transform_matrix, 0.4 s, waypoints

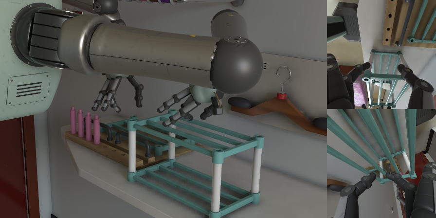R 502 -210 229, 21 52 -83, -93 38 1, 21, tips 0 -22 144, 23 99 133, 0 17 145, -23 101 130. L 466 54 210, 1 -23 -97, 100 0 1, 64, tips 0 48 145, 23 -102 130, 0 -34 147, -23 -100 132. Base. Camera -412 -1058 593, 66 71 -27, 74 -68 2
right matrix: -0.316 -0.926 0.206 0.502 -0.766 0.377 0.521 -0.210 -0.560 0.007 -0.829 0.229; gripper: 0.021; thumb: 0.000 -0.022 0.144; index: 0.023 0.099 0.133; middle: 0.000 0.017 0.145; ring: -0.023 0.101 0.130
left matrix: 0.002 1.000 0.012 0.466 0.972 0.001 -0.234 0.054 -0.234 0.013 -0.972 0.210; gripper: 0.064; thumb: 0.000 0.048 0.145; index: 0.023 -0.102 0.130; middle: 0.000 -0.034 0.147; ring: -0.023 -0.100 0.132
base: 0.000 0.000 0.000

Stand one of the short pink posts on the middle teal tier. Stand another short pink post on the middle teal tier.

right matrix: -0.243 -0.957 0.159 0.500 -0.797 0.290 0.529 -0.106 -0.553 0.002 -0.833 0.229; gripper: 0.030; thumb: 0.000 -0.024 0.145; index: 0.023 0.102 0.130; middle: 0.000 0.023 0.146; ring: -0.023 0.103 0.129
left matrix: 0.002 1.000 0.007 0.472 0.951 0.001 -0.308 0.134 -0.308 0.007 -0.951 0.196; gripper: 0.041; thumb: 0.000 0.033 0.145; middle: 0.000 -0.023 0.147; ring: -0.023 -0.102 0.129
